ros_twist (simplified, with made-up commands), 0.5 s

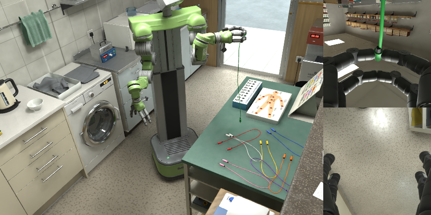R 396 -343 941, -2 3 -100, 87 48 0, 126, tips 18 -74 147, 18 74 147, -18 74 147, -18 -74 147. L 581 286 1486, 4 100 0, -100 4 0, 6, tips 18 12 130, 18 -10 131, -18 -6 129, -18 6 130. Base. Camera 1957 -527 2111, -80 17 -57, 27 96 -9

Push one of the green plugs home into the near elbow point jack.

right_twist: {linear: {x: -0.002, y: 0.003, z: 0.002}, angular: {x: 0.00, y: 0.00, z: 0.00}}
right_gripper: {position: 0.126}
right_thumb: {thumb_x: 0.000, thumb_y: 0.000, thumb_z: 0.000}
right_index: {index_x: 0.000, index_y: 0.000, index_z: 0.000}
right_middle: {middle_x: 0.000, middle_y: 0.000, middle_z: 0.000}
right_ring: {ring_x: 0.000, ring_y: 0.000, ring_z: 0.000}
left_twist: {linear: {x: -0.003, y: 0.005, z: 0.000}, angular: {x: 0.00, y: 0.00, z: 0.00}}
left_gripper: {position: 0.000}
left_thumb: {thumb_x: 0.000, thumb_y: 0.000, thumb_z: 0.000}
left_index: {index_x: 0.000, index_y: 0.000, index_z: 0.000}
left_middle: {middle_x: 0.000, middle_y: 0.000, middle_z: 0.000}
left_ring: {ring_x: 0.000, ring_y: 0.000, ring_z: 0.000}
cmd_vel: {linear: {x: -0.147, y: 0.103}, angular: {z: -0.002}}
